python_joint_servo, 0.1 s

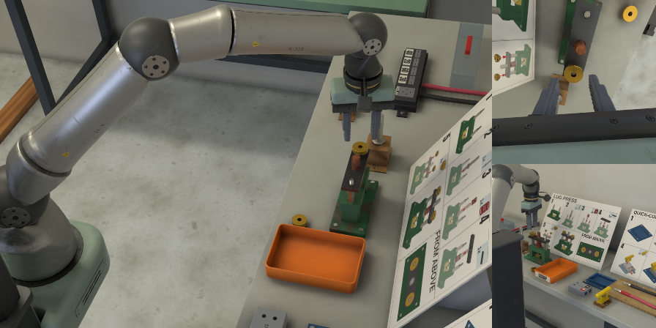R joints 61 43 3 63 -2 74 104, 366 -553 169, 0 0 -100, -30 95 0, 40. Torso joints 512. Base. Camera -672 -725 1132, 66 26 -70, 29 -95 -8
arm.servo_j([1.068, 0.746, 0.057, 1.105, -0.039, 1.290, 1.817])
arm.gripper.move(0.040)
torso.move(0.512)
base.move(0.000, 0.000, 0.000)

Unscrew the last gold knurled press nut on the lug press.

arm.servo_j([1.077, 0.748, 0.071, 1.117, -0.048, 1.275, 1.819])
